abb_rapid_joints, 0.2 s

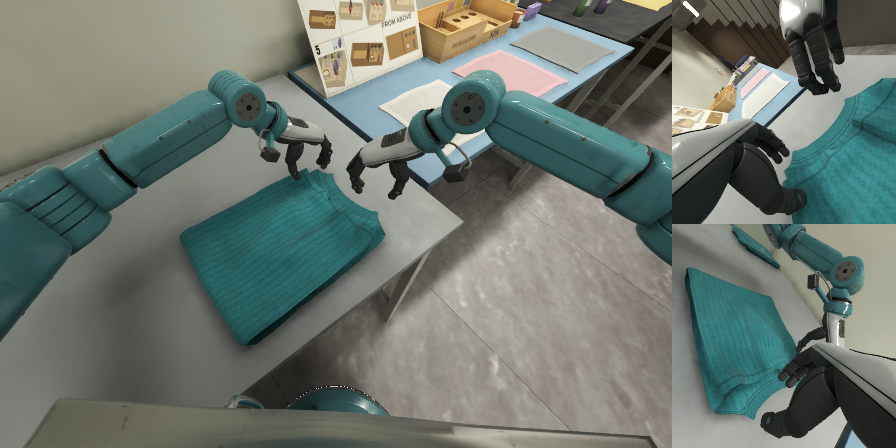R joints 78 32 -72 93 84 -61 -20, 521 -53 84, 0 0 -100, 26 97 0, 49, tips 15 15 124, 21 79 125, 4 79 125. L joints 71 27 -63 80 67 -60 -6, 603 85 52, -1 0 -100, -64 77 0, 50, tips 15 -14 124, 21 -79 125, 4 -79 125. Torso joints 251. Base. Head 3 56. Camera 162 4 493, 56 3 -83, 5 -100 0
T_ROB_R: MoveAbsJ [78.3,32.1,-72.4,93.4,84.1,-61.3,-20.2], vmax, fine, tool0;
T_ROB_R: g_MoveTo 49.0;
T_ROB_R: Set_thumb [15.2,14.9,124.1];
T_ROB_R: Set_index [20.9,78.7,125.5];
T_ROB_R: Set_middle [4.0,79.0,125.2];
T_ROB_L: MoveAbsJ [71.5,27.0,-63.3,79.8,66.6,-60.3,-5.7], vmax, fine, tool0;
T_ROB_L: g_MoveTo 49.7;
T_ROB_L: Set_thumb [14.6,-14.3,123.9];
T_ROB_L: Set_index [21.0,-79.1,125.2];
T_ROB_L: Set_middle [4.0,-78.9,125.0];
Set_torso [251.4];
Set_base [0.0,0.0,0.0];
Set_head [3.1,56.0];

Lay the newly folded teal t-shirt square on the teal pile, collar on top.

T_ROB_R: MoveAbsJ [77.9,34.4,-73.1,99.2,77.0,-59.8,-7.1], vmax, fine, tool0;
T_ROB_R: g_MoveTo 49.4;
T_ROB_R: Set_thumb [15.4,14.5,124.1];
T_ROB_R: Set_index [20.9,78.9,125.5];
T_ROB_R: Set_middle [3.9,79.0,125.1];
T_ROB_L: MoveAbsJ [71.5,27.0,-63.4,79.9,66.3,-60.4,-5.5], vmax, fine, tool0;
T_ROB_L: g_MoveTo 49.8;
T_ROB_L: Set_thumb [14.7,-13.9,123.9];
T_ROB_L: Set_index [21.0,-78.8,125.4];
T_ROB_L: Set_middle [4.0,-79.0,125.0];
Set_head [3.3,56.0];
